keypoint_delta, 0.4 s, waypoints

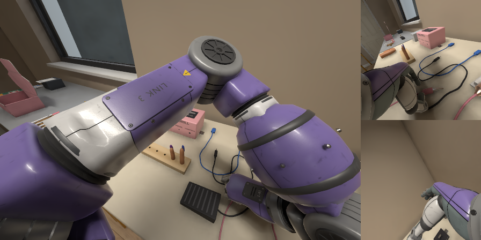R 334 -5 33, -17 43 89, 98 0 19, 96, tips 15 -12 123, 21 106 124, 4 106 125, -13 107 122. L 172 385 162, 16 96 22, 80 0 -61, 10, tips 17 -29 105, 18 -65 106, 6 -44 73, -10 -40 65. Base. Head 43 36. Camera 405, 0 58 81, 100 0 0

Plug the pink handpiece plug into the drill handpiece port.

R500500500 L498506513503502480505502495t500502501i499498501m500500502r501500501 B500500500 E497500
